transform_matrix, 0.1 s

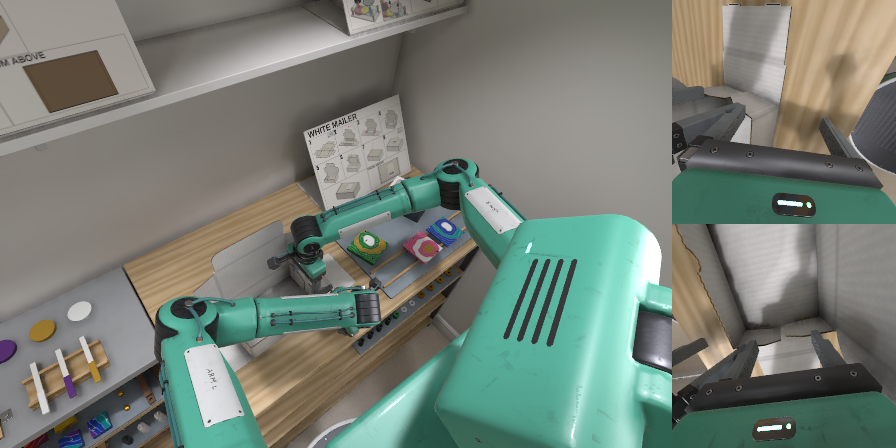R 557 -95 897, 2 -1 -100, 100 6 2, 78. L 445 -105 869, 48 3 -87, -87 -6 -49, 110. Base. Camera 112 206 1799, 48 -42 -77, -58 -81 8
right matrix: -0.063 0.998 0.021 0.557 0.998 0.063 -0.006 -0.095 -0.007 0.021 -1.000 0.897; gripper: 0.078
left matrix: 0.064 -0.872 0.485 0.445 -0.998 -0.058 0.027 -0.105 0.005 -0.485 -0.874 0.869; gripper: 0.110
base: 0.000 0.000 0.000

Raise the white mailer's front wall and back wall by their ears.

right matrix: -0.064 0.998 0.009 0.556 0.998 0.064 -0.005 -0.095 -0.006 0.009 -1.000 0.886; gripper: 0.079
left matrix: 0.061 -0.891 0.450 0.434 -0.998 -0.055 0.025 -0.101 0.002 -0.450 -0.893 0.880
